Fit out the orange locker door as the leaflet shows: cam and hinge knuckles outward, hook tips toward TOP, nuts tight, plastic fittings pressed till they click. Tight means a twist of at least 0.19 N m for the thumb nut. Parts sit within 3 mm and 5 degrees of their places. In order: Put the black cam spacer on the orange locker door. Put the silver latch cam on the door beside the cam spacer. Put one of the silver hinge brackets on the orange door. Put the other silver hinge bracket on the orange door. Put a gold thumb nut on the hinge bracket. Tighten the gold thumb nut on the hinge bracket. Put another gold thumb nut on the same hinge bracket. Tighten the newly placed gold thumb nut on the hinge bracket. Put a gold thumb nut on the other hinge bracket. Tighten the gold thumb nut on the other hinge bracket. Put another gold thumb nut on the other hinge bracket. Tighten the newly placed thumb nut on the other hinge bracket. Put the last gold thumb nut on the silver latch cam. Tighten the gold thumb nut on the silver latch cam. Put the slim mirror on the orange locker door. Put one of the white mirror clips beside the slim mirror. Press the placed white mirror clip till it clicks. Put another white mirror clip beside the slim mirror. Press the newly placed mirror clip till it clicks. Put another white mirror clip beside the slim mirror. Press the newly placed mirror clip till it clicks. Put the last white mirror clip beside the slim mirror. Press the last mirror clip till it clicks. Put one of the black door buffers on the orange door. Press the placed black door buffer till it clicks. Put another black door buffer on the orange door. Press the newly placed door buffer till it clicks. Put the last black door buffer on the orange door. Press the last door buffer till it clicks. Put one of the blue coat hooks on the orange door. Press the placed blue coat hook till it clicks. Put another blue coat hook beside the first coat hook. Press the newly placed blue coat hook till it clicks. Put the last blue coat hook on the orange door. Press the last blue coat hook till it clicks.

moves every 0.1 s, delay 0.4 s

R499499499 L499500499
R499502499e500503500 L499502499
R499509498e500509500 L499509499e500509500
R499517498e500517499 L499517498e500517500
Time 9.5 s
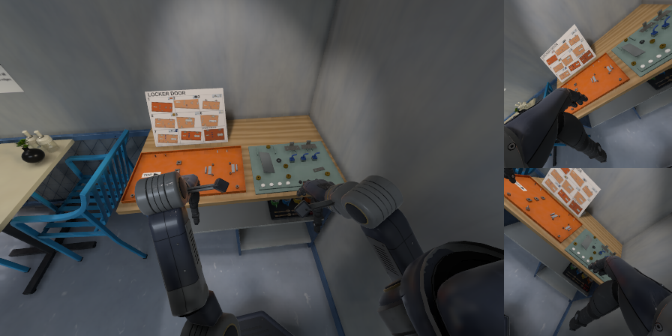C547 R542623320500600500481500598096t515488623i521606624m504606625r487607622l472604602e593626261 L461624326500600500519500402096t515512623i521394624m504394625r487393622l472396602e482628250

R500522499e498522497 L500522498e499522498
R500525499e497524493 L500525499e497523496
R499522499e499522496 L499522499e498521498
R499519499e500520500 L499519499e500520501
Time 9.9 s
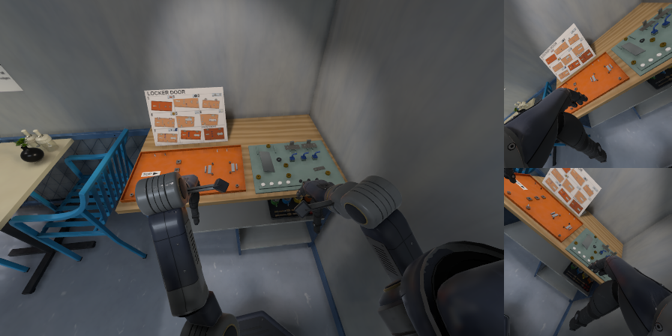C547 R542624320500600500481500598096t515488623i521606624m504606625r487607622l472604602e593625261 L461625327500600500519500402096t515512623i521394624m504394625r487393622l472396602e482627250

R499517498e502518504 L499517499e502518503
R499511498e504514510 L499511499e504515506
R500503499 Le503507505
hold
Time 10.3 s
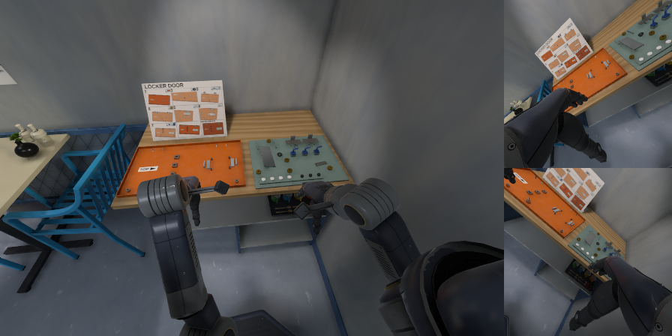C547 R542625320500600500481500598096t515488623i521606624m504606625r487607622l472604602e592627259 L461626327500600500519500402096t515512623i521394624m504394625r487393622l472396602e481629249

hold
hold
hold
hold
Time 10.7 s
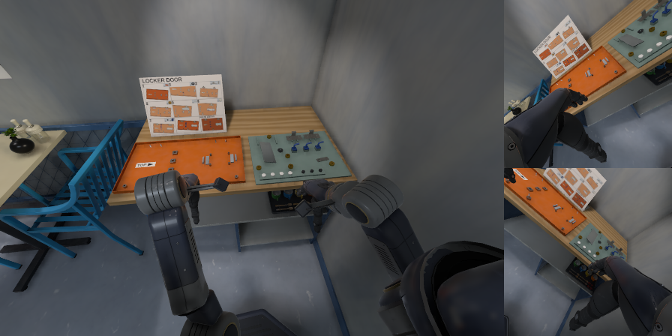C547 R542623320500600500481500598096t515488623i521606624m504606625r487607622l472604602e593625261 L461624327500600500519500402096t515512623i521394624m504394625r487393622l472396602e482628251

R499500499i498500500m500487500r500495501
Ri496500500m500461491r500472499l501485506
Ri495500500m501444468r501440477l505454502
Rm502455454r502442452l507437477
Ri498500500m502479461r505468448l506454454
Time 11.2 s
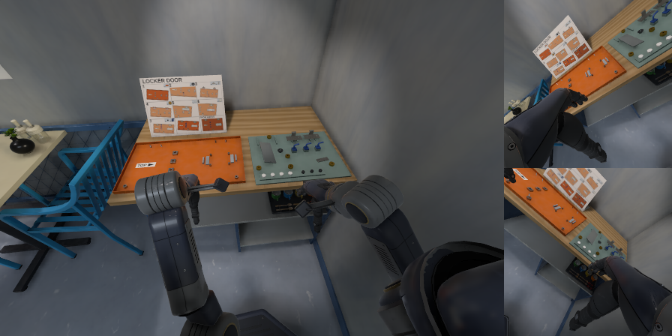C547 R542623320500600500481500598096t515488623i521606624m504606625r487607622l472604602e593626261 L461624327500600500519500402096t515512623i521394624m504394625r487393622l472396602e482628251

Rm501495480r502494469l504483458
Rr500500490l500500480
Rr500500498l500502495
Rr500500499l501501498 B502501500
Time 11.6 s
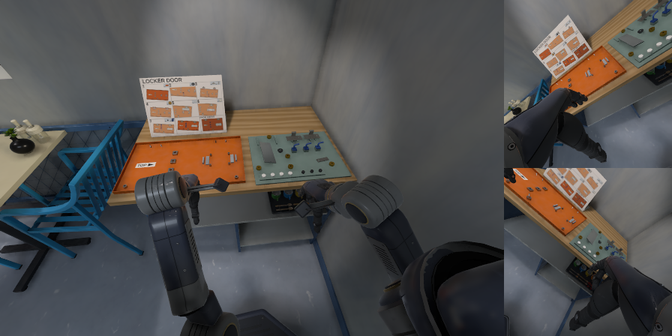C547 R542623320500600500481500598074t515488623i516604624m505549595r489547598l474556603e593626261 L461624327500600500519500402096t515512623i521394624m504394625r487393622l472396602e482628251

B509505502
Rr500500499 B521512506
B532519509
B542525510
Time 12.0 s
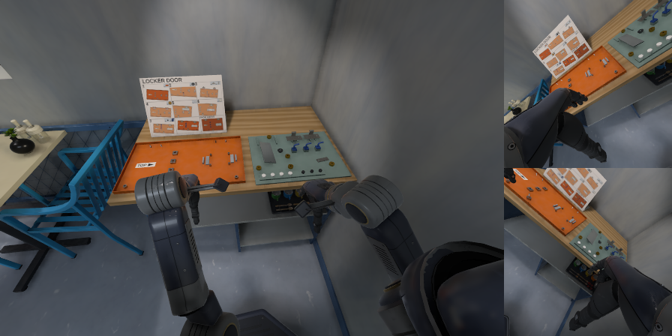C547 R542623320500600500481500598072t515488623i515605624m506544575r490540567l478539561e593626261 L461624327500600500519500402096t515512623i521394624m504394625r487393622l472396602e482628251

B548529512
B551531513
B550530513
B547528512
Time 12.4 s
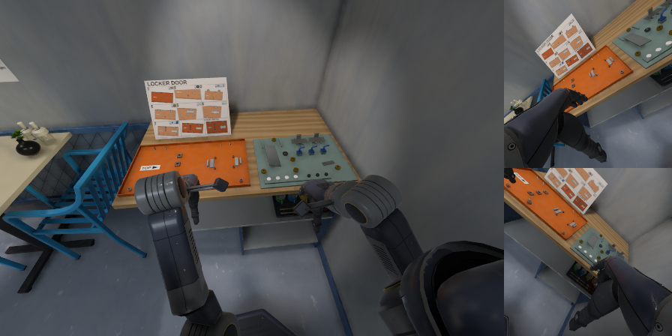C547 R541623320499600500481500598072t515488623i515606624m506544575r490540566l479539560e589626265 L460624327499600500519500402096t515512623i521394624m504394625r487393622l472396602e478628254

B541525511
L501499497 B533520509
B523513506
B511506502
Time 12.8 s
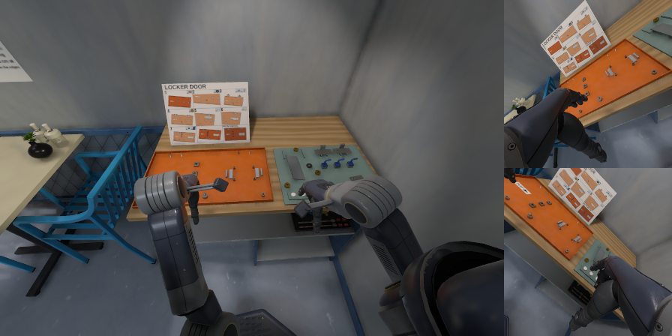C547 R542624320500600499481501598072t515488623i515606624m506544575r490540566l479539560e592626263 L461624326500600500519500402096t515512623i521394624m504394625r487393622l472396602e480628252

hold
hold
hold
hold
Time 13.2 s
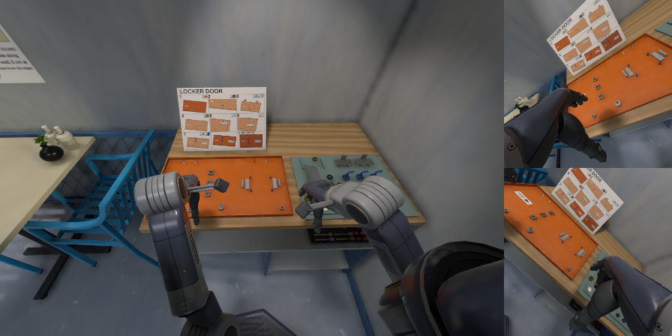C547 R543623319500600499481501598072t515488623i515606624m506544575r490540566l479539560e594625259 L462625326500600500519500402096t515512623i521394624m504394625r487393622l472396602e483628249

hold
hold
hold
hold
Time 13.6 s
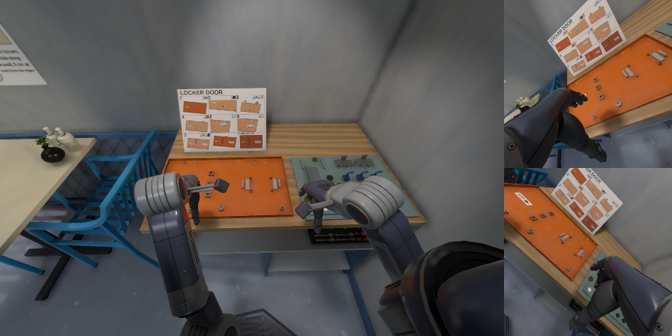C547 R542623320499600500481500598072t515488623i515606624m506544575r490540566l479539560e592626262 L461624327499600500519500402096t515512623i521394624m504394625r487393622l472396602e481628251

R503498502t500505501i500495501 L498499498
R506496509t500512501i500489501 L495499498
R512492518t500512501i500488501 L491499498
R518489525500501500500t500511498i500486493 L488498497
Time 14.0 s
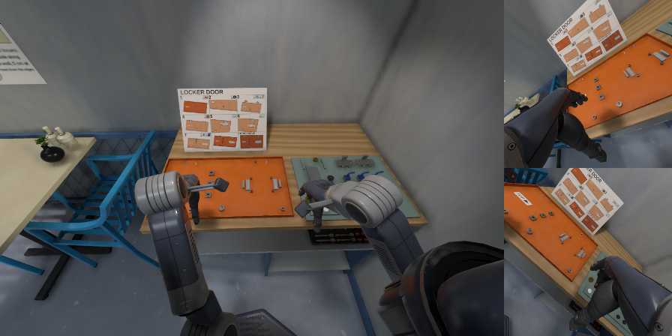C547 R542623320500600500481500598072t515488623i515606624m506544575r490540566l479539560e593626261 L461624326500600500519500402096t515512623i521394624m504394625r487393622l472396602e482628250

R524489532500502500500t500510493i500487487 L484498496
R527490536501503500500t500513485i500488484 L482497495
R528493537501503500500t500511485i500494491 L479496495
R528495537501503500500t500504491i501497495e511485512 L476496495
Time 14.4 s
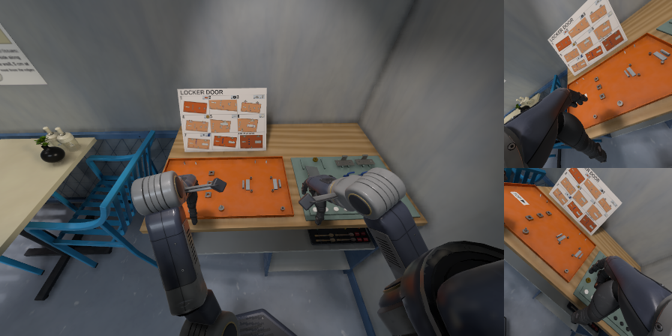C547 R546622324500600500481500598056t515498624i515595625m506544575r490540566l479539560e595624264 L459624326500600500519500402096t515512623i521394624m504394625r487393622l472396602e482628251

R528497537501504499500t500500498i500501500e510485512 L474496494
R528499537501505499500t500508499i501493498m500500498r500500499l500500498e507487512 L473496493
R528500537501505500500t500503498i500498499m500500499r500501500l500500499 L472495493
R527501537501504500500t501509497i502491496m500500499r500500499l500500499 L470495493
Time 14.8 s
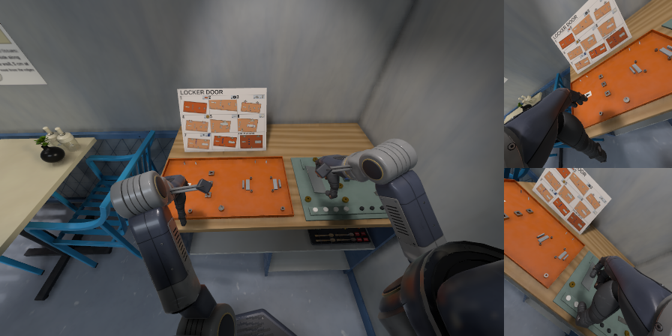C547 R559618342499600499485500599031t516515609i516578609m506544575r490540566l479539560e602616272 L450623325500600500519500402096t515512623i521394624m504394625r487393622l472396602e479628255

R526506535501504500500t501498499i500502500m500500501r500500501l500500501 L469495493
R523513532501504499500t500498500 L469495493e492492520
R520520526 L469496493
R516525521500502499500 L469496493
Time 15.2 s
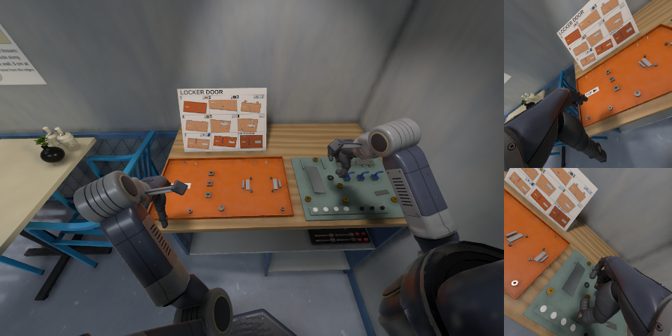C547 R570617357500600500491500600024t516519608i516574607m506544573r490540566l479539559e604611276 L440621322500600500519500402096t515512623i521394624m504394625r487393622l472396602e477626260

R512529516 L469495492
R509530512e495507498 L469495493
R508530510501500500500e496506498 L471496493
R508530510 L472496493
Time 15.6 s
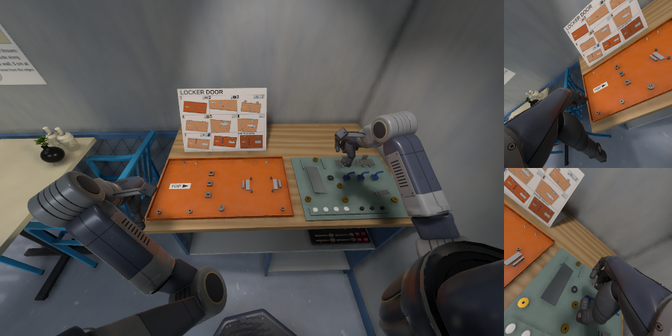C547 R581623372500600500496500600026t516519607i517575607m506544574r490540566l479539560e603609280 L426619320500600500519500402096t515512623i521394624m504394625r487393622l472396602e473623269

R507530510 L474496494
R507529510 L476496495
R508528510501501500500 L478496495
R507526509 L481497495
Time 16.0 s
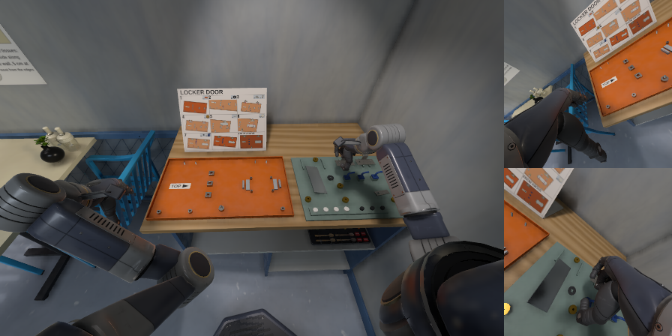C547 R586636379500600499497501600027t516518607i516576607m506544574r490540567l479539560e601611281 L413617317500600500519500402096t515512623i521394624m504394625r487393622l472396602e465620277

R504522505 L484498496e490493508
R502517501 L487498496
R500512499 L491498497
R499507499 L495499498
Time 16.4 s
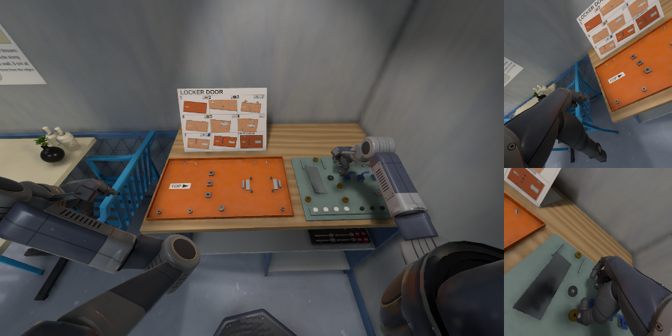C547 R590652384500600500498500600027t516518607i516576607m506544574r490540567l479539560e598614282 L401615315500600500519500402096t515512623i521394624m504394625r487393622l472396602e456616283

R499503499 L498500498
L499500498
hold
hold
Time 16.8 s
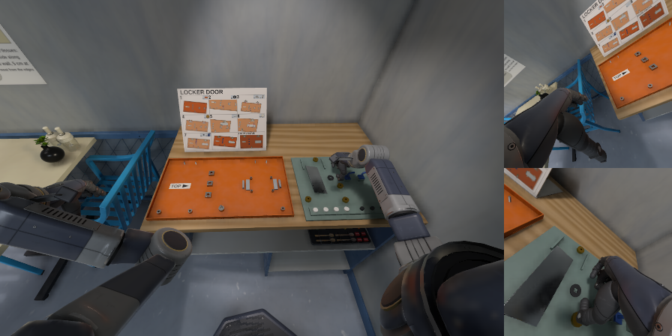C547 R591659385500600500498500600027t516518607i516576607m506544574r490540567l479539560e596615282 L397615314499600500519500402096t515512623i521394624m504394625r487393622l472396602e453614285

hold
hold
R500498498 L499499498
R499497498
R499498498 L499500498
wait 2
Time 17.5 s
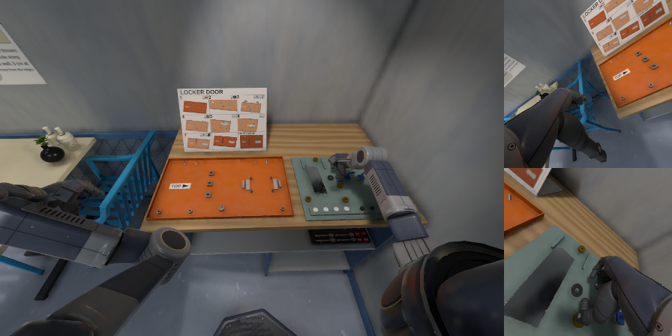C547 R591659386500600500498500600027t516518607i516576607m506544574r490540567l479539560e596615282 L396615314499600500519500402096t515512623i521394624m504394625r487393622l472396602e453614285

R498504499t501501500
R497510499t500504499i500496499m500500499r500500499l500500499
R496515499t500501500i500499500m500499500l501500500e498501501
R496516499t500505499i500495499m500500499r500500498l500500499
R497512499t500499500i500501500m500500501r499500500l500500501
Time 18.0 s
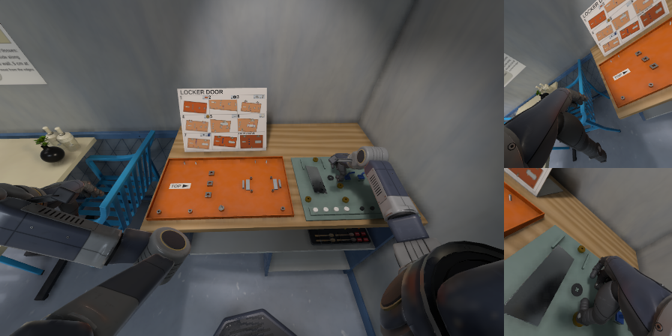C547 R591659385500600500498500600027t516518607i516576607m506544574r490540567l479539560e596616281 L396615313499600500519500402096t515512623i521394624m504394625r487393622l472396602e453614285

R497508499r500500501
Rr500500501
Ri500501501
hold
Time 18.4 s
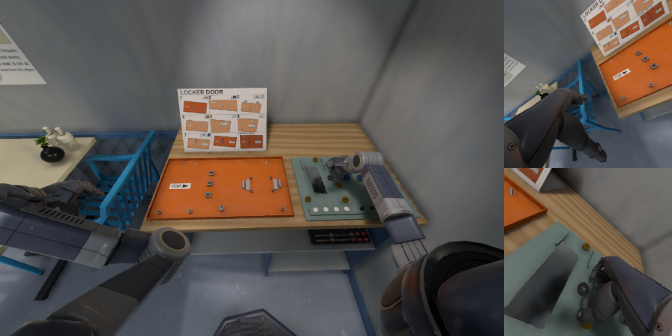C547 R590666385500600500498500600021t516522606i517572607m506543574r490540565l479539559e594617281 L396615313499600500519500402096t515512623i521394624m504394625r487393622l472396602e453615285

hold
R500500499
R500502499
R499503499
R499504499
R499504499l500500499
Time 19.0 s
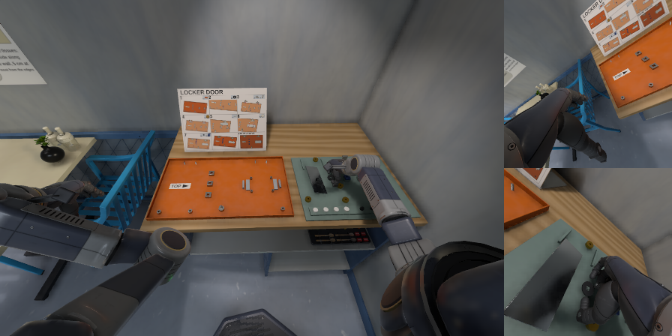C547 R589668385500600500498500600024t516520606i517574608m506544575r490540566l479539560e594617281 L396615313499600500519500402096t515512623i521394624m504394625r487393622l472396602e453615285

R499503499
R499505498
R500506498
R500499499
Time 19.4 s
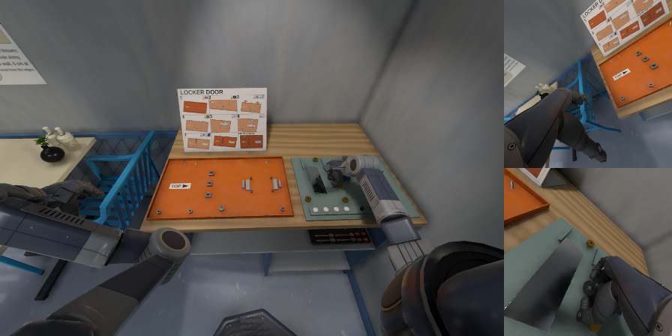C547 R589669385500600500498500600024t516520606i517574607m506544575r490540566l479539560e594618281 L396615313499600500519500402096t515512623i521394624m504394625r487393622l472396602e453615285

hold
hold
hold
hold
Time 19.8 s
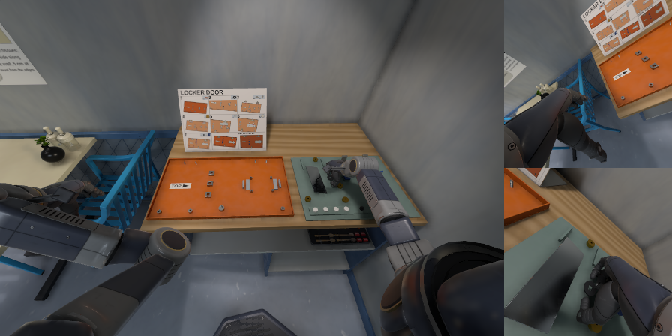C547 R590670386500600501498499600024t516520606i517574607m506544575r490540566l478539559e594618282 L396615314499600500519500402096t515512623i521394624m504394625r487393622l472396602e453615286

R499500498i499500501
hold
R499499498
R500495498
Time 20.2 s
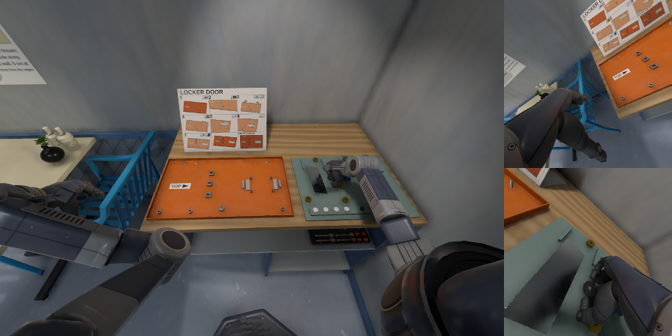C547 R589669386500600500498500600024t516520606i517574607m506544575r490540566l478539559e593618281 L396615313499600500519500402096t515512623i521394624m504394625r487393622l472396602e453615285

R500493498
R500494500
Ri500500499
hold
hold
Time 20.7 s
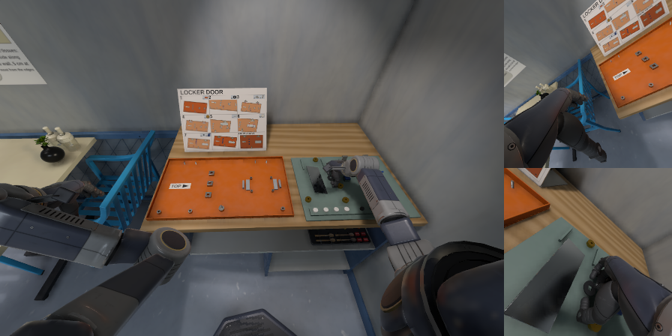C547 R589668385500600500498500600024t516520606i516574608m506544575r490540566l478539559e594618281 L396615313499600500519500402096t515512623i521394624m504394625r487393622l472396602e453615285

R500498498t501506500i501493500
R500497498t501511500i501488500
Rt501510500
Rt501507500i501495500
Rt500498499i501498499m500500499
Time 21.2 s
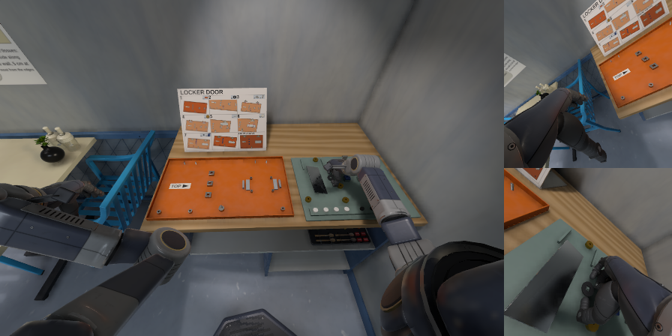C547 R589668385500600500498500600024t516520606i516574607m506544575r490540566l478539559e594618281 L396615313499600500519500402096t515512623i521394624m504394625r487393622l472396602e453615285

Rt500500498i501495497m500500497r500501498l501500498
Rt500504497i501491496r500500497
Rt500506497m500500497r500500497l501500497
Rt501509497i502490497m500500497r500500497
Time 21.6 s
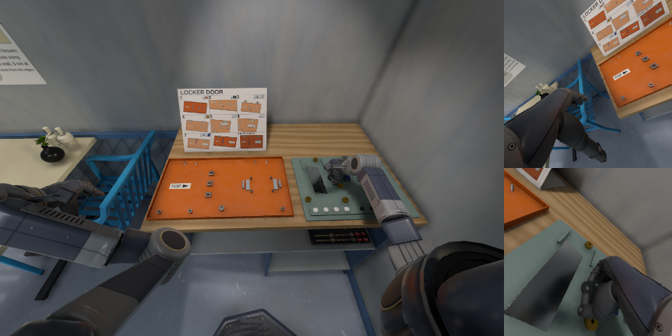C547 R589667385500600500498500600012t517527607i517566608m506544575r490540566l478539559e594618281 L396615313499600500519500402096t515512623i521394624m504394625r487393622l472396602e453615285

R500498499i502489496m500500497r500500497l500500498
R500496499t500508496m500500497r500500497l500500498
R499491499m500500497r500500497l500501498
R497486499
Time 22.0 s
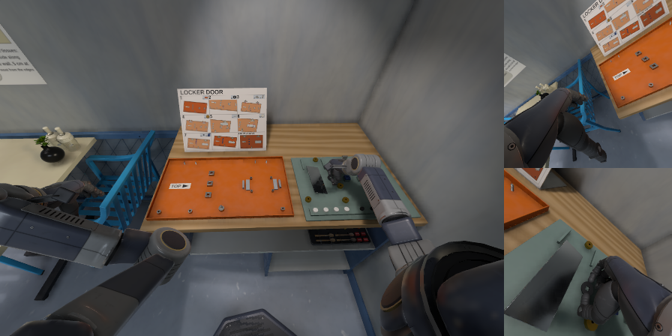C547 R589667385500600500498500600013t518527607i518564608m506544571r490540563l479539557e594618281 L396615313499600500519500402096t515512623i521394624m504394625r487393622l472396602e453615285

R488480495i502489494m500500497r500501497l500501498
R475475491
R459473486m500500497l500501498
R447474483m500501498r499501499e494504501
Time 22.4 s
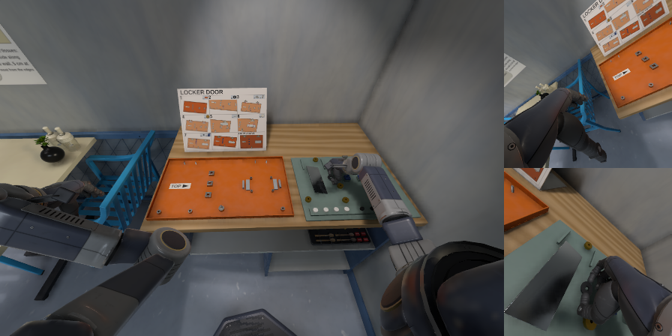C547 R589665385500600500498500600012t518527607i518564609m506544568r490540560l479540554e594617281 L396615313499600500519500402096t515512623i521394624m504394625r487393622l472396602e453615285

R438481480e491505503
R432491478499499500500
R430497477t499508496r500501499
R430499477e478508510
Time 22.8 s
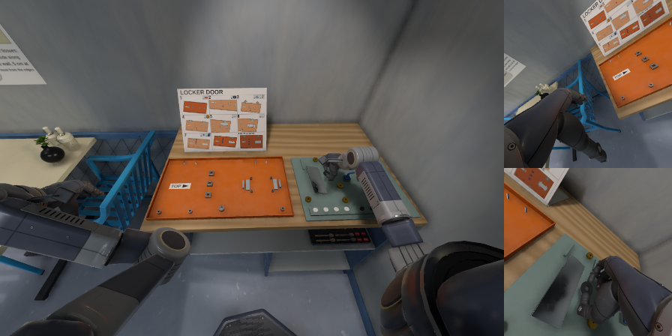C547 R576654381500600501498499600012t518527607i518564609m506544564r490541557l478541552e593619280 L396615313499600500519500402096t515512623i521394624m504394625r487393622l472396602e453615285

R429500477e478505514
R430499477e476502517
R430499477e473500521
R430500477500499500500e470497524
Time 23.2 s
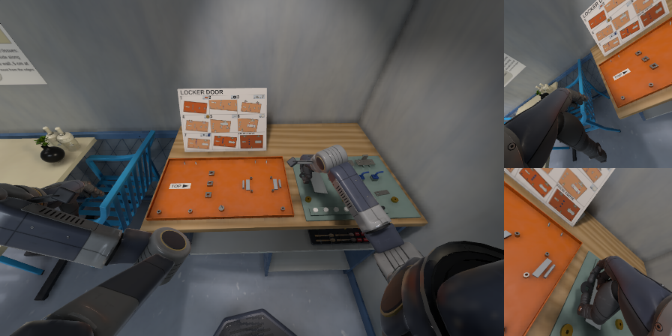C547 R546650371500600500497500600013t518527607i518564609m506545563r490542556l478542551e585623282 L396615313499600500519500402096t515512623i521394624m504394625r487393622l472396602e453615285

R432500478e466495524
R435500479e463493523
R441504480e464493519
R448508482e466493514
